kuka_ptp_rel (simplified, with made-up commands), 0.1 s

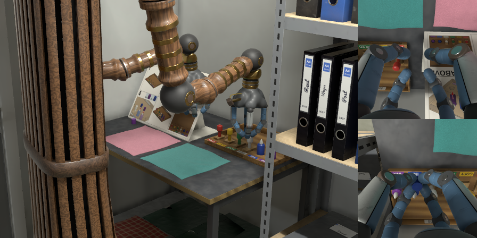R joints -9 8 -11 94 2 -102 -38, 567 -73 125, -1 0 -100, 52 85 -1, 13, tips 0 -16 179, 15 0 179, 0 17 179, -18 1 178. L joints -4 -9 -3 115 -2 -98 -25, 498 199 146, 14 2 -99, -85 52 -11, 45, tips 0 32 179, 32 0 179, 0 -32 179, -32 0 179. Torso joints 604. Base. Camera -583 -1586 841, 46 82 -33, 87 -49 1

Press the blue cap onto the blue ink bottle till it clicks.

R: PTP_REL {A1 -0.02, A2 2.40, A3 0.11, A4 -3.23, A5 0.43, A6 0.89, A7 -0.15}
R: GRIP(0.3)
L: PTP_REL {A1 1.05, A2 -1.74, A3 1.89, A4 1.06, A5 0.69, A6 1.13, A7 -2.90}
L: GRIP(45.0)
